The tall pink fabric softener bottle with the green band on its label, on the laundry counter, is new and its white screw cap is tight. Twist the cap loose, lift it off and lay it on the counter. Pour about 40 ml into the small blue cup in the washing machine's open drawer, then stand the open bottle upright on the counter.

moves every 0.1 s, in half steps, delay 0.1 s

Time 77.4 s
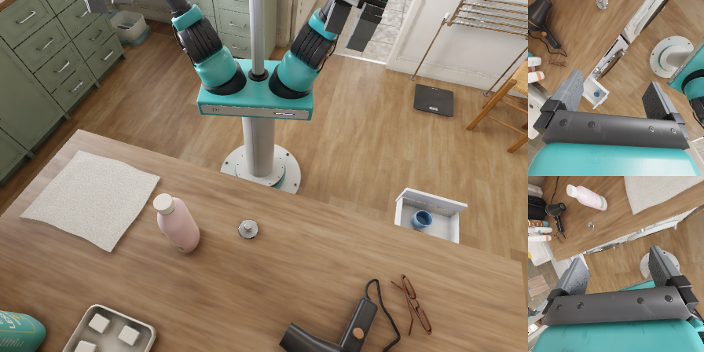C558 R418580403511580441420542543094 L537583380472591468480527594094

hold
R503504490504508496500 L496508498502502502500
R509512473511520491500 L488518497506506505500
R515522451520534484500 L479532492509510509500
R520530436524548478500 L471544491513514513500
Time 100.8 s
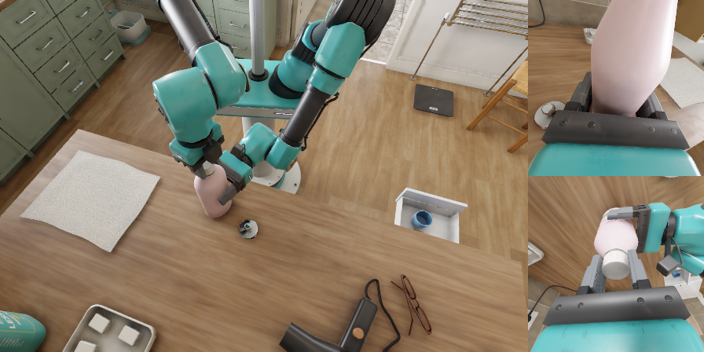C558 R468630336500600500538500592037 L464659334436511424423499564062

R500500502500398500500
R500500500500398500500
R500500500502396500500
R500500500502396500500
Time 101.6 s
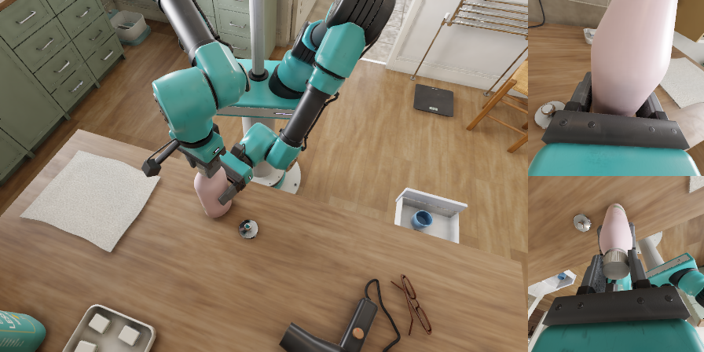C558 R468630336500600500409500541037 L464659334436511424423500564062

R500492500500452500500
R500494500500476500500
hold
hold
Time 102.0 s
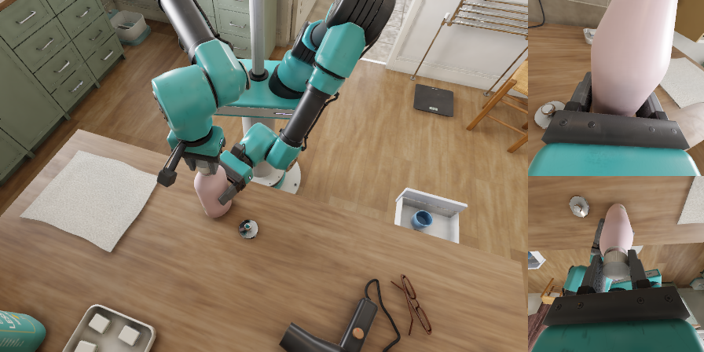C558 R468629336500600500402500520037 L464659334436511424423500564062

R500486500
R500474500
R498466500
R494468497
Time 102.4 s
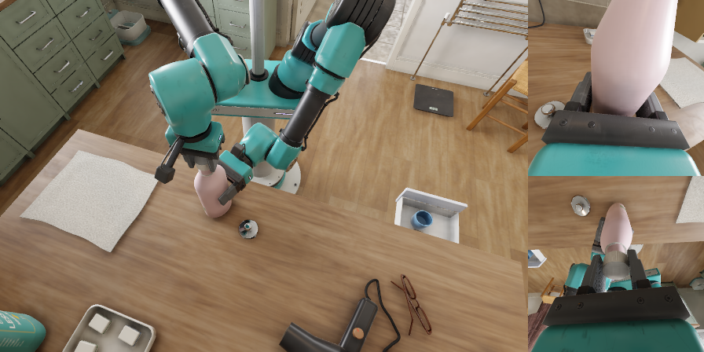C558 R467624336500600500402500520037 L464659334436511424423500564062

R486468495500506500500
R479474490500514500500
R473482487500520500500
R469490487500526500500
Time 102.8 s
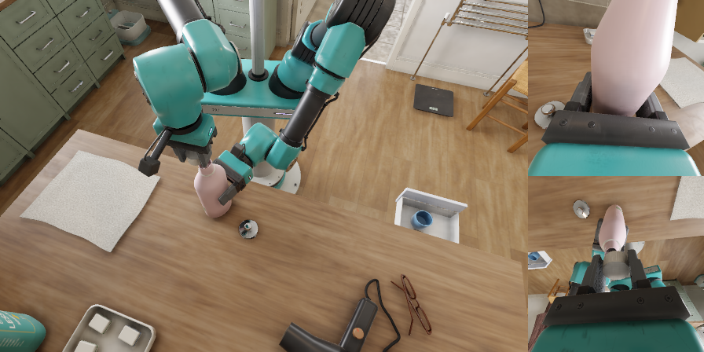C558 R463619335500600500404500529037 L464659334436511424423500564062

R463496485500532500500
R461498484500534500500
R459502482500534502500
R457504482500534502500
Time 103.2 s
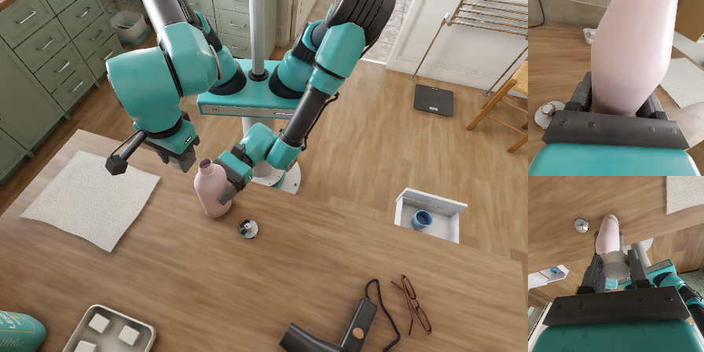C558 R455618331500600500414500552037 L464659334436511424423500564062

R456508480500534500500
R452510479500534500500
R450516479500534500500
R448520477500534500500
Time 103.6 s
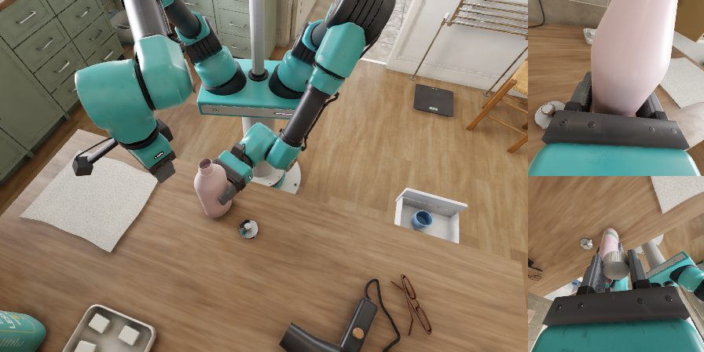C558 R444620327500600500431500572037 L464659334436511424423500564062

R440530474500536502500
R434542472500534502500
R436558474500524500500
R444574475500514500500
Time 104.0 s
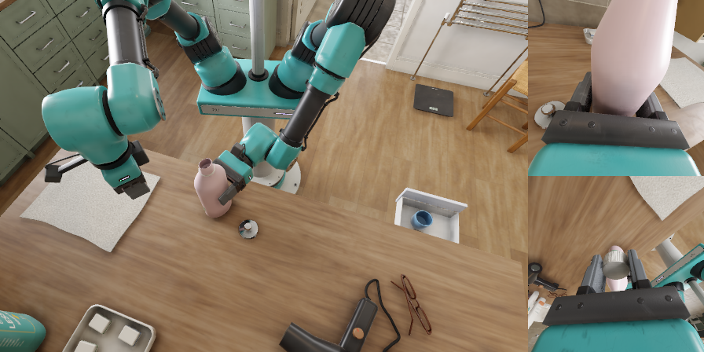C558 R431630321500600500450500586037 L464659334436511424423500564062

R454584480
R465592485498502500500
R475598490
R484596495
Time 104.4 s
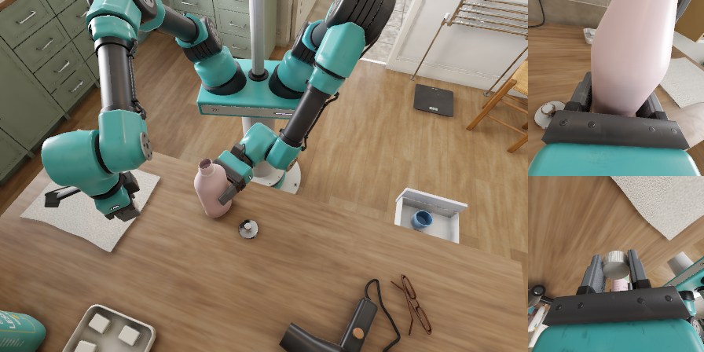C558 R423650317500600500452500588037 L464659334436511424423500564062

R492598497
R496598498 L500498500
R496588500 L500494500
R498574500 L500486500
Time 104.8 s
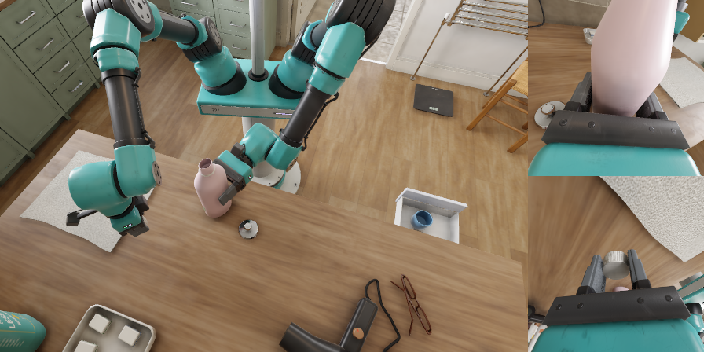C558 R421671316500600500452500588037 L464659334436511424423500564062

R500554500 L500478500
R500538500 L500476500
R500524500 L500476500
R500516500500500500522 L500480500
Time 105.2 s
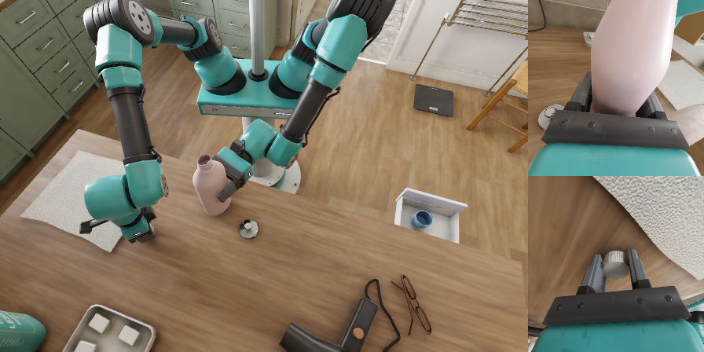C558 R421680316500600500452500588037 L464654334436511424423499564062

L500488500
hold
hold
hold
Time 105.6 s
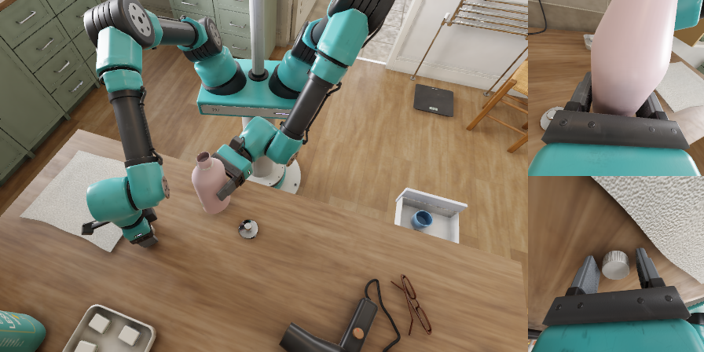C558 R421681316500600500452500588059 L464653334436510424423500564062

hold
R500482500 L512482503
R498460502 L526466506
R496438504498500500500 L551462511500496502500
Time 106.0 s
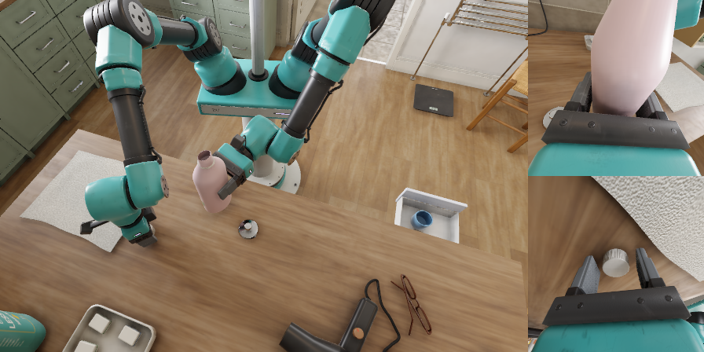C558 R421676317500600499452501588059 L467649334436510424423500564062

R491430505494500499500 L573470515502494504500
R487426507484500503500 L591478518504490504500
R483432508476500504500 L599486517505488507500
R483440508470500503500 L603490518505486507500
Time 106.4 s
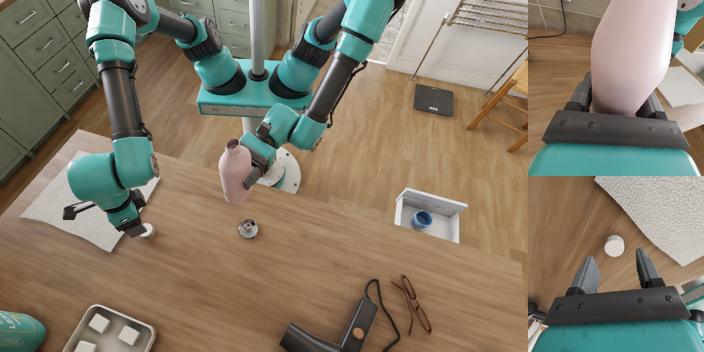C558 R418661318499599488452510587059 L485645338441510420419495559062

R481448508468500503500 L607496516505484507500
R481454508468500503500 L607502516507482509500
R479458510468500503500 L605506516507482509500
R477456512466500503500 L605508514507482509500
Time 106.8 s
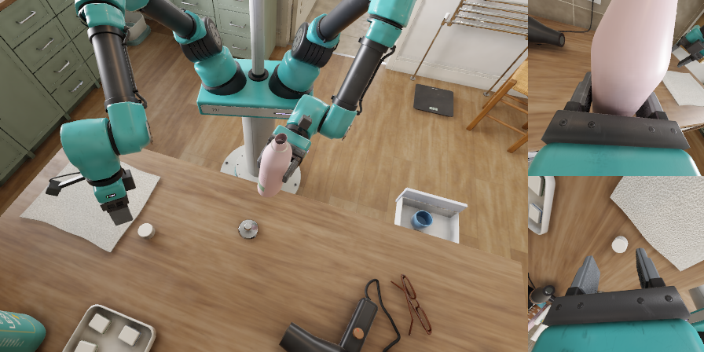C558 R414651320497593465452529582059 L509645342451512414413488548062

R474454516468500503500 L607512514507480509500
R472454520472500503500 L607516514507480509500
R468456523476500502500 L605518512507480509500
R472464522486500501500 L603522512507482509500
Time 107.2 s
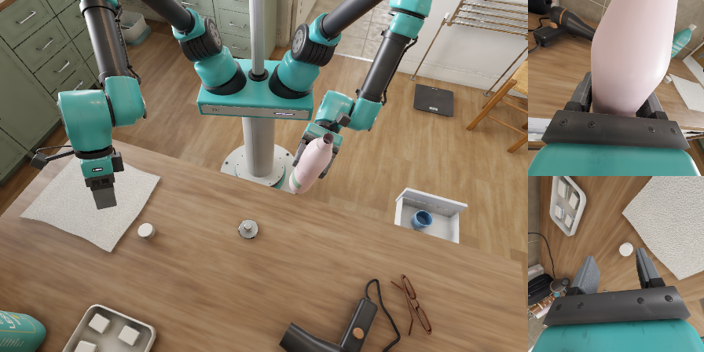C558 R408641324495583445451546574059 L532648345463514408408480534062

R478474516494500501500 L605526512507480509500
R489488507 L606532510507480509500
L602534509507480509500
R500500500 L602540509509480509500
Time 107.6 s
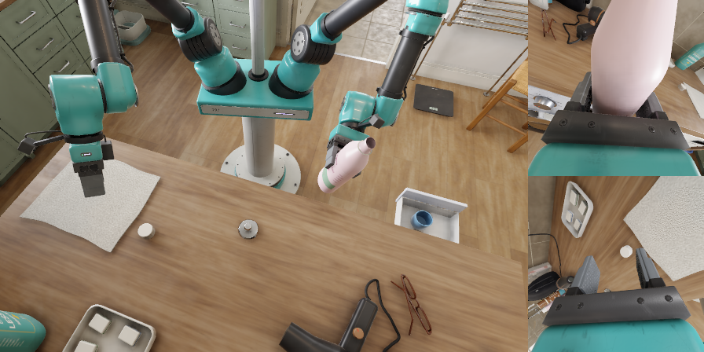C558 R405637326495582443451548573059 L555655347475517405406472520062

L600544509509482509500
L594550507507482509500
L590558506507482507500
L586566506507482507500
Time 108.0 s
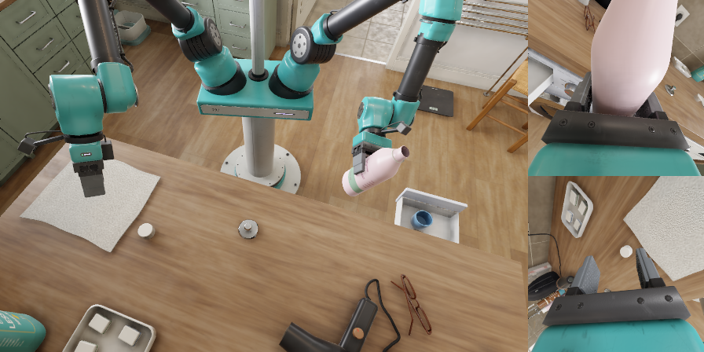C558 R405637326494582443451547573059 L576666349487521403406466505062

L578572505505484507500
L568582502505486507500
L556586501505488507500
L538584501504492504500
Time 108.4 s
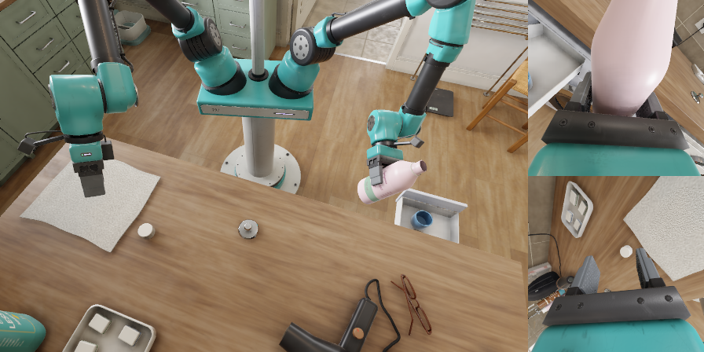C558 R405637326494582443451547573059 L591683350496525403408461494062

L524576502502494502500
L512558501
L504540500
L500520500
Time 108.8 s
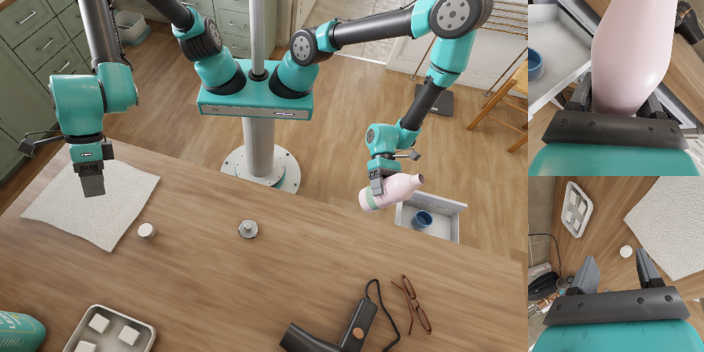C558 R405637326494582443451547573059 L594697350498525403408461491062

hold
hold
hold
L504506500503498506500
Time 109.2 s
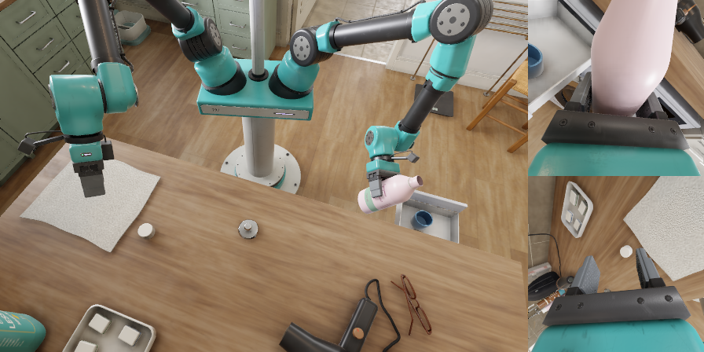C558 R405637326494582443451547573059 L594697350498526403408461491062

L506516501507494513500
L510522499510492519500
L510526497514490521500
L512526497516490526500
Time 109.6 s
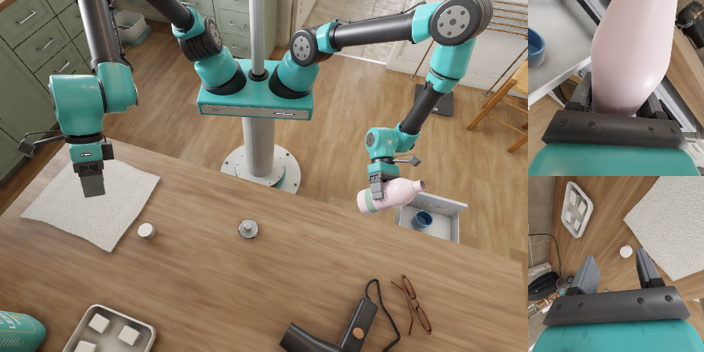C558 R405637326494582443451547573059 L596702350500533406415450483062

L510526499518490528500
L508522501520490528500
L506518501519490530500
L504514500519492530500
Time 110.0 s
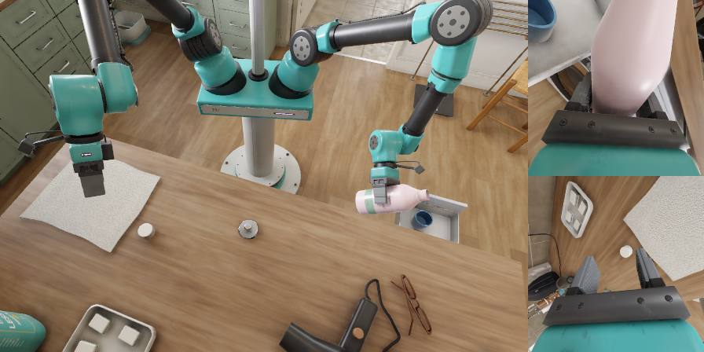C558 R405637326494582443451547573059 L598708350498545411429436469062

L504512500520494528500
L502508500519494530500
L500504500519494530500
L498500502518496528500
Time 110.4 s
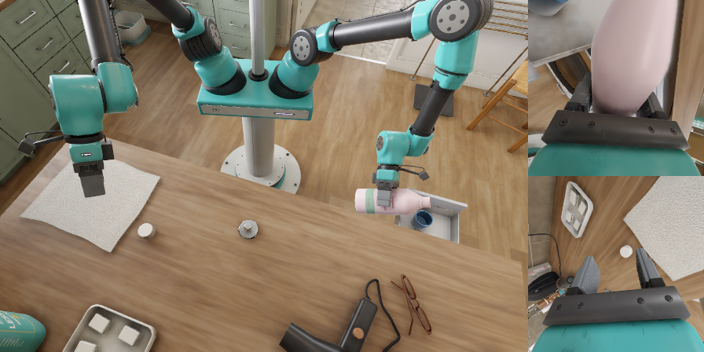C558 R405637326494582443451547573059 L598710350490557418446428457062

L500498502516498528500
L500496502516498526500
L500494502514498521500
L500492500510498519500
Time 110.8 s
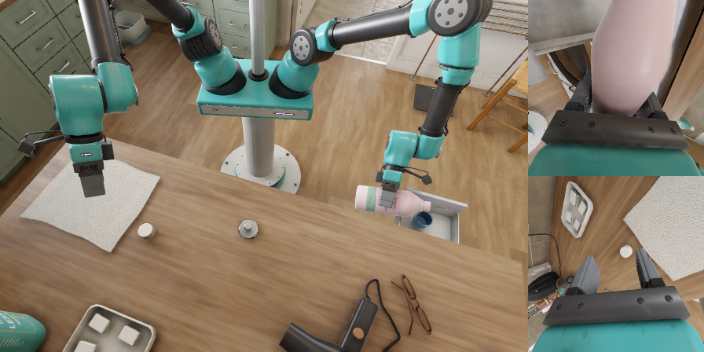C558 R405637326494582443451547573059 L598709350480563425461425447062

L500492500508498517500
L498492500508500517500
L498492500507500515500
L498494500505500513500
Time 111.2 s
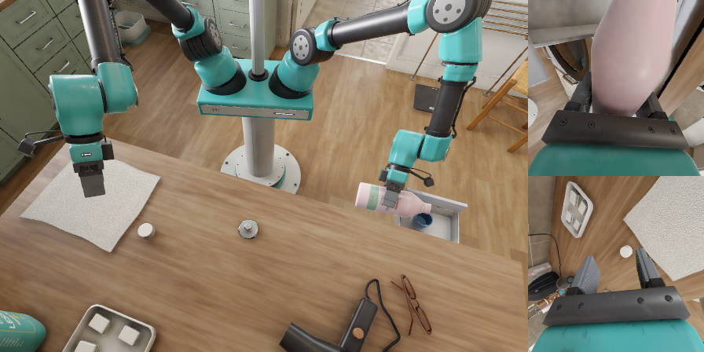C558 R405637326494582443451547573059 L598708350473564428470424443062

L500494500505498511500
L502494500505500509500
L500494500503500508500
L500494500501500506500
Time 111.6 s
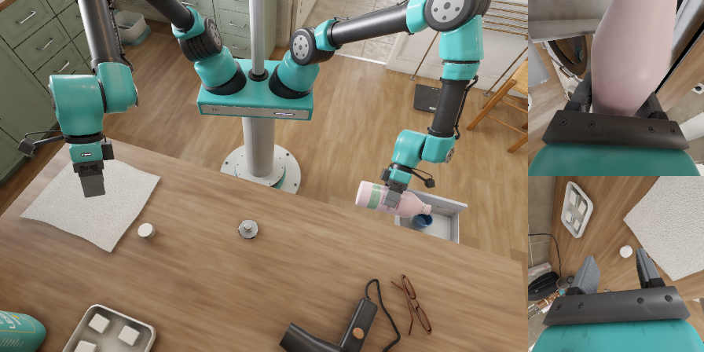C558 R405637326494582443451547573059 L598707350468565430476424440062

L500496500502500504500
L500496500502500504500
L500496500500500504500
hold
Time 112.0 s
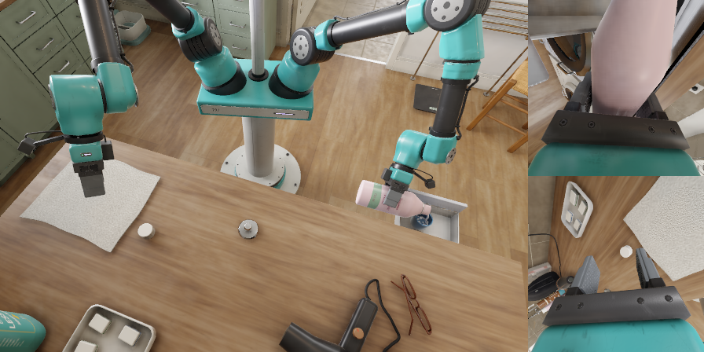C558 R405637326494582443451547573059 L598706350466564431478423439062

L500498500500500502500
hold
hold
hold
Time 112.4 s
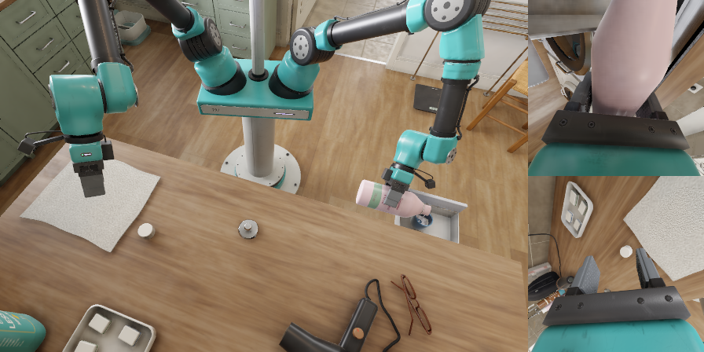C558 R405637326494582443451547573059 L598706350466564431479423439062

hold
hold
hold
hold
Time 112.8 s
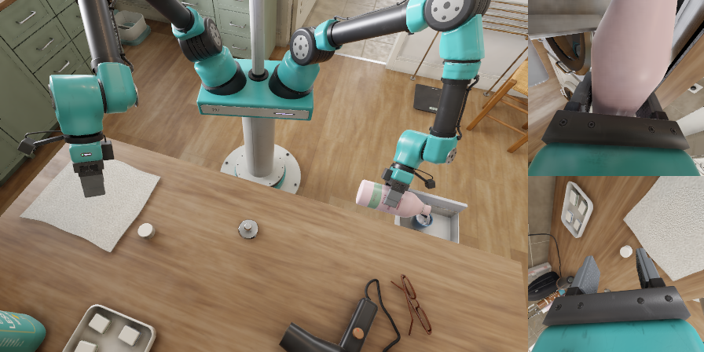C558 R405637326494582443451547573059 L598706350466564431479423439062

hold
hold
hold
hold
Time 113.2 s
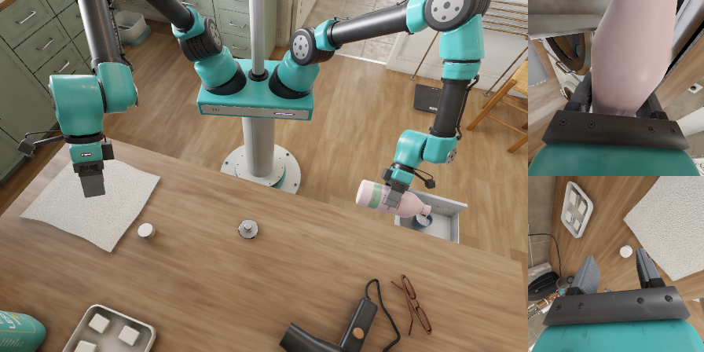C558 R405637326494582443451547573059 L598706350466564431479423439062

hold
hold
hold
hold
